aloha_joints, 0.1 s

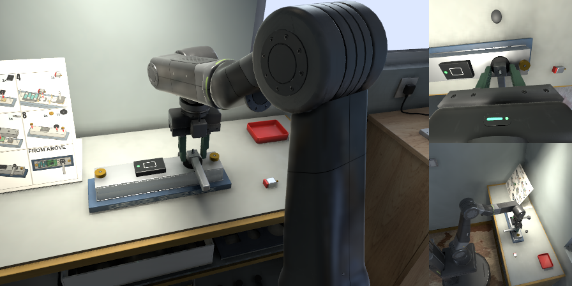R joints -16 30 76 0 74 16, 562 72 99, 0 0 -100, 0 -100 0, 41. Torso joints 333. Base. Camera -51 255 587, 76 -29 -58, -31 -95 7
[-0.271, 0.519, 1.335, 0.001, 1.287, 0.275, 0.37, 0.333, 0.000, 0.000, 0.000]

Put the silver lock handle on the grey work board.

[-0.270, 0.523, 1.343, 0.001, 1.274, 0.274, 0.37, 0.333, 0.000, 0.000, 0.000]
